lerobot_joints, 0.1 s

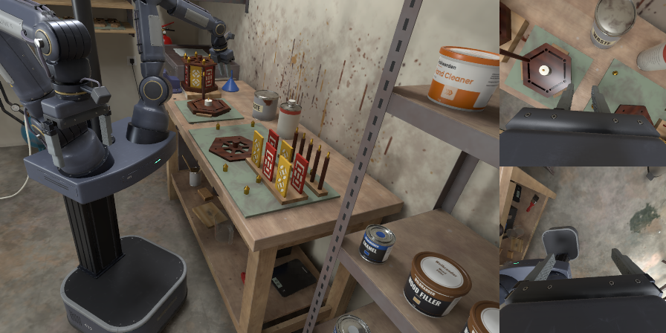R joints 9 -7 4 102 -20 84 -4, 329 -330 1187, 0 0 -100, 0 -100 0, 110. L joints 28 -16 -38 106 -25 50 18, 128 607 1128, 8 34 -94, 98 -22 0, 34. Torso joints 577. Base. Camera 896 -730 1546, -35 79 -51, 89 45 10
{"right_j1.pos": 9.2, "right_j2.pos": -6.9, "right_j3.pos": 3.5, "right_j4.pos": 101.7, "right_j5.pos": -19.7, "right_j6.pos": 83.6, "right_j7.pos": -3.7, "right_grip.pos": 100, "left_j1.pos": 28.4, "left_j2.pos": -16.0, "left_j3.pos": -38.0, "left_j4.pos": 105.6, "left_j5.pos": -25.4, "left_j6.pos": 49.6, "left_j7.pos": 17.7, "left_grip.pos": 31, "t1.pos": 577.3, "forward.pos": 0.0, "left.pos": 0.0, "turn_left.pos": 0.0}

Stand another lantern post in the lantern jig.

{"right_j1.pos": 9.2, "right_j2.pos": -6.9, "right_j3.pos": 3.5, "right_j4.pos": 101.7, "right_j5.pos": -19.6, "right_j6.pos": 83.5, "right_j7.pos": -3.7, "right_grip.pos": 100, "left_j1.pos": 27.1, "left_j2.pos": -16.8, "left_j3.pos": -30.1, "left_j4.pos": 109.0, "left_j5.pos": -27.9, "left_j6.pos": 50.5, "left_j7.pos": 21.7, "left_grip.pos": 31, "t1.pos": 577.3, "forward.pos": 0.0, "left.pos": 0.0, "turn_left.pos": 0.0}
